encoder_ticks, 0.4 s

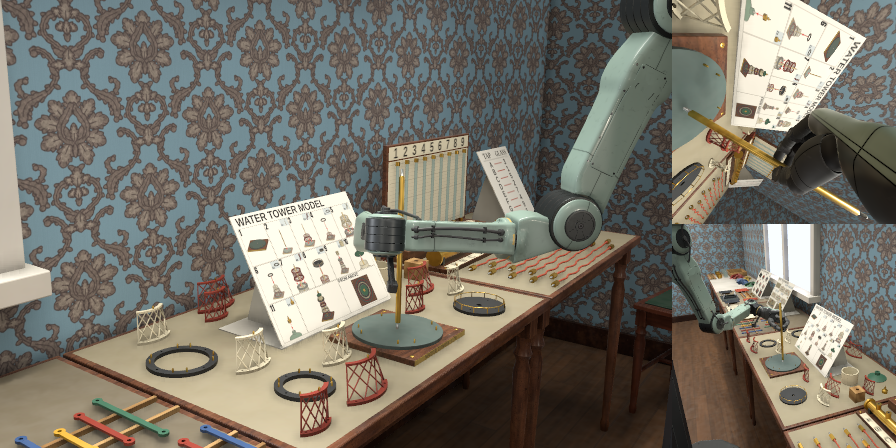R joints -62 16 78 -79 -101 4, 477 251 982, 23 -95 -21, 97 25 -5, 6, tips 20 43 149, 31 69 150, 8 67 149, -13 52 67. Torso joints 738. Base. Camera -621 1232 1348, 78 -58 -22, -59 -80 1
1337,2229,2932,1149,894,2089,6,20,43,149,31,69,150,8,67,149,-13,52,67,738,0,0,2048

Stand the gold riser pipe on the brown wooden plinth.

1337,2230,2918,1152,896,2101,0,21,61,143,29,61,147,7,57,145,-13,52,67,738,0,0,2048
